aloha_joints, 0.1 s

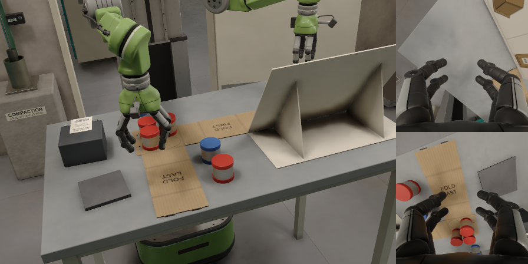R joints -3 11 55 30 140 118 -110, 589 -168 127, 0 0 -100, -28 -96 0, 58, tips 18 -37 147, 18 37 147, -18 37 146, -18 -37 146. L joints 41 -33 68 74 125 141 -137, 337 417 140, 0 0 -100, 75 -67 0, 57, tips 19 36 146, 18 -36 146, -18 -37 146, -18 37 146. Torso joints 848. Base. Camera 1410 -270 635, -82 23 -52, 32 95 -8
[0.711, -0.569, 1.181, 1.298, 2.189, 2.459, -2.392, 0.45, 0.019, 0.036, 0.146, 0.018, -0.036, 0.146, -0.018, -0.037, 0.146, -0.018, 0.037, 0.146, -0.058, 0.187, 0.968, 0.521, 2.448, 2.057, -1.918, 0.46, 0.018, -0.037, 0.147, 0.018, 0.037, 0.147, -0.018, 0.037, 0.146, -0.018, -0.037, 0.146, 0.848, 0.000, 0.000, 0.000]

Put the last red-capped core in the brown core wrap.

[0.715, -0.573, 1.183, 1.301, 2.190, 2.459, -2.396, 0.45, 0.019, 0.037, 0.146, 0.018, -0.037, 0.146, -0.018, -0.038, 0.146, -0.018, 0.038, 0.146, -0.060, 0.177, 0.976, 0.526, 2.445, 2.062, -1.919, 0.46, 0.018, -0.037, 0.147, 0.018, 0.037, 0.147, -0.018, 0.036, 0.146, -0.018, -0.037, 0.146, 0.848, 0.039, -0.008, 0.000]
